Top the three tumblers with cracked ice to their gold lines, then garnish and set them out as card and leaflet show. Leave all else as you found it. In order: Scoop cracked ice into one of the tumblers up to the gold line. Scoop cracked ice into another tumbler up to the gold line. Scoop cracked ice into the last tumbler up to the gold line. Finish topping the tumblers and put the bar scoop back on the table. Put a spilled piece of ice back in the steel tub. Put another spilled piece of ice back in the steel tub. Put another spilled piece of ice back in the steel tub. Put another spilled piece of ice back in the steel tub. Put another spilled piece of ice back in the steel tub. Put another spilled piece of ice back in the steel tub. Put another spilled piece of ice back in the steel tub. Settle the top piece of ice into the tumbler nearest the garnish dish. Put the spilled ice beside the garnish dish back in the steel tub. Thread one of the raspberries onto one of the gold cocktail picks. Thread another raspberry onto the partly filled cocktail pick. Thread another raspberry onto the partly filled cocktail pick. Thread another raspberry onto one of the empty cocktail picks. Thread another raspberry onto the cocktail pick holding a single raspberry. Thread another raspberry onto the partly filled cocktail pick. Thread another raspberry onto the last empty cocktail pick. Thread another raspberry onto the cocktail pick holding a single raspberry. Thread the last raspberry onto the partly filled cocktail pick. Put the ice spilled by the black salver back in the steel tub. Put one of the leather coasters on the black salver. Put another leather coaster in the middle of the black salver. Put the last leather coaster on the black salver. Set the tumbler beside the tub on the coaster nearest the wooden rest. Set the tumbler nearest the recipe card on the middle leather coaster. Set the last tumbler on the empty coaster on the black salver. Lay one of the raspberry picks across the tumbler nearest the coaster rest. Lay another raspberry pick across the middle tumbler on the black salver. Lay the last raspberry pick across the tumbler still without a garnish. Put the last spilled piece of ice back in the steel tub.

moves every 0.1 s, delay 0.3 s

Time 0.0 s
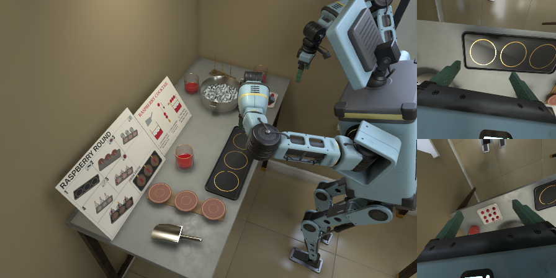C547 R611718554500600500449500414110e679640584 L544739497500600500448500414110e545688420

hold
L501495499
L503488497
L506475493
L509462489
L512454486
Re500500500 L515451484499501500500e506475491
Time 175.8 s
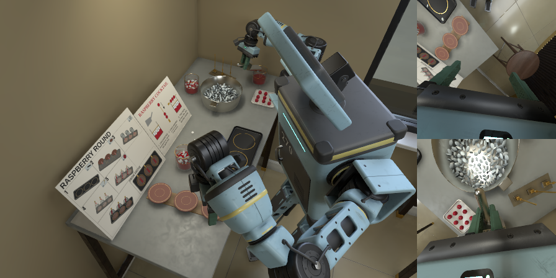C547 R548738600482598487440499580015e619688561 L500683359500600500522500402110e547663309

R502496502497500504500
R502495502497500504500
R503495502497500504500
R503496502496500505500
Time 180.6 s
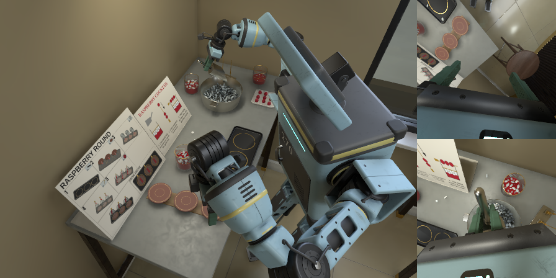C547 R497723574461592496488499599015e594685570 L500683359500600500522500402110e547663309

hold
hold
R495507499500500502500
R489516498499500503500
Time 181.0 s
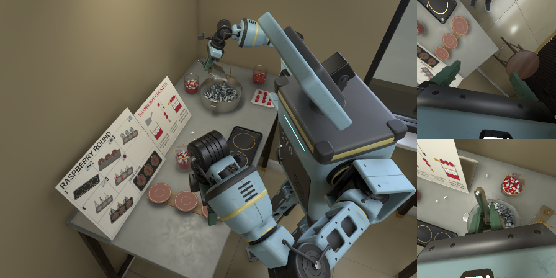C547 R497723574461592496488499599015e594685570 L500683359500600500522500402110e547663309

R482525497499500505500
R479531497499500507500e493506501
R485529498499500507500e497507500
R493522499499500507500e503506499
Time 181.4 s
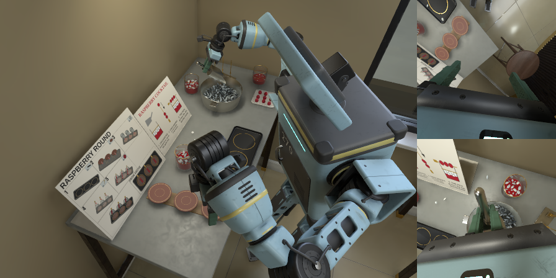C547 R495727574459591495488500599015e593686570 L500683359500600500522500402110e547663309

R501518500499501506500e511508497
R505514501499501506500e513506497
R507513501500500505500e512504497
R507511501500500504500e512505497
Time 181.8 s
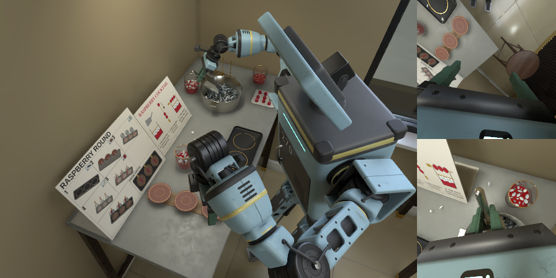C547 R488739573450586493487500599015e592688570 L499684359500600500522500402110e547663309

R508511501
R508508501
R508508501
R508508501
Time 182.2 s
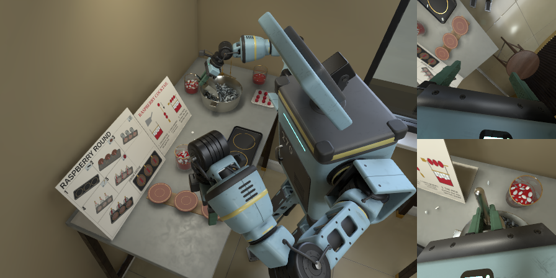C547 R490745573444583493487500599015e597691569 L500683359500600500522500402110e547662309

R508508501
R508507501500500498500
R509509501500500494500
R509511501501500490500
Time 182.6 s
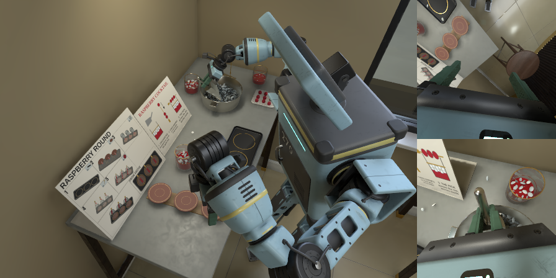C547 R494748574443582493488500599015e600691568 L500683359500600500522500402110e547662309

R510513502502500487500
R511514502502500486500e486493504
R511514501502500487500e486496503
R510513501502500487500e486496503
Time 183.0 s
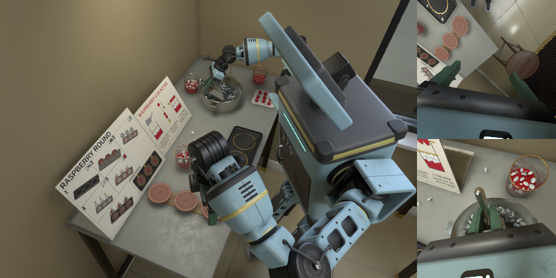C547 R497752574449585493488500599015e599689568 L500683359500600500522500402110e547662309

R509512502501500489500
R507510501501500491500
R507510501501500492500
R507509501501500492500
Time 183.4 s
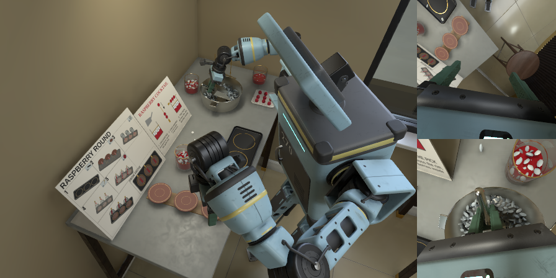C547 R502758575470595497488500599015e593687570 L500684359500600500522500402110e547663309

R506508501501500493500
R505507501501500494500
R503502501501500495500
R501496500501499495500
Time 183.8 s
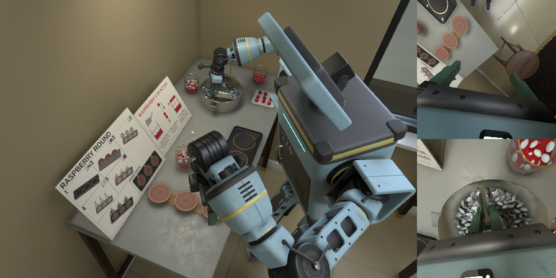C547 R505762575483598498488500599015e588685571 L500683359500600500522500402110e547663309

R498490499500499494500
R496487499501500492500
R494486500502500488500
R494487499502500484500
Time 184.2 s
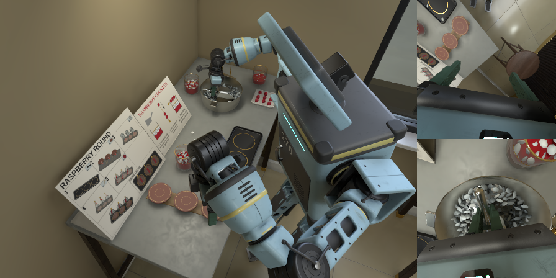C547 R507763575491600499487500599015e584684571 L500683359500600500522500402110e547663309

R493487499502500482500
R493487499503500481500
R491486499503500481500
R491484500502499482500
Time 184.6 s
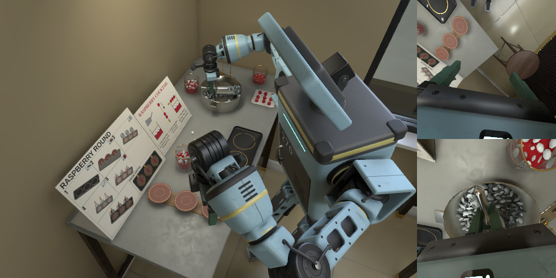C547 R505758575509600501487500599015e574683571 L500683359500600500522500402110e547663309

R499484504502499485500
R512487511502500490500
R528493519501500495500
R541498524
